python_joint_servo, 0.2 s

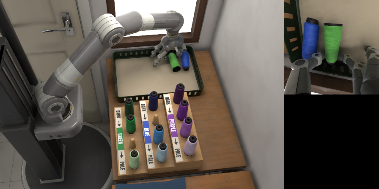R joints -20 43 14 77 -27 64 -169, 659 334 38, 9 8 -99, -99 -10 -10, 34, tips 0 -30 175, 30 107 170, 0 27 178, -30 107 170. Torso joints 580. Base. Camera 360 -745 1243, 7 57 -82, 99 -11 1
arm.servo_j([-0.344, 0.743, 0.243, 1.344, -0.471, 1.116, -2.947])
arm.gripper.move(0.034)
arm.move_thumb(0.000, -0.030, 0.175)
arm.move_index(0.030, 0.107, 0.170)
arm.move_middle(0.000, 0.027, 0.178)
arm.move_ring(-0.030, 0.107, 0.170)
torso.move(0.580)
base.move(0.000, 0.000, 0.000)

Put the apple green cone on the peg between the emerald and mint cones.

arm.servo_j([-0.354, 0.702, 0.237, 1.314, -0.508, 1.220, -2.977])
arm.gripper.move(0.019)
arm.move_thumb(0.000, -0.027, 0.175)
arm.move_index(0.030, 0.099, 0.174)
arm.move_middle(0.000, 0.021, 0.177)
arm.move_ring(-0.030, 0.101, 0.174)
